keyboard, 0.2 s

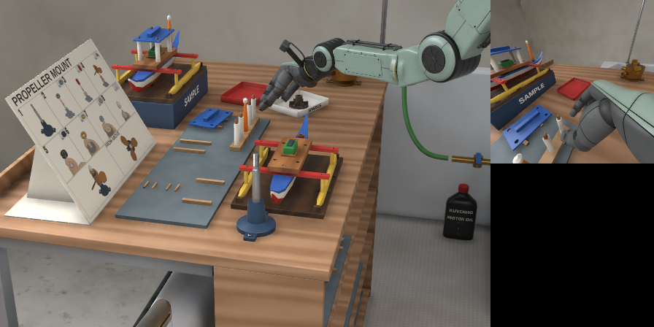R 46 733 1954, -64 77 5, 7 0 100, 20, tips 20 28 149, 20 83 150, 8 53 89, -13 49 80. Base. Camera 804, 0 42 91, 100 1 0

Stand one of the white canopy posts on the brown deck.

> a7 f9 x6 thumb 0 5 0 index 1 -5 0
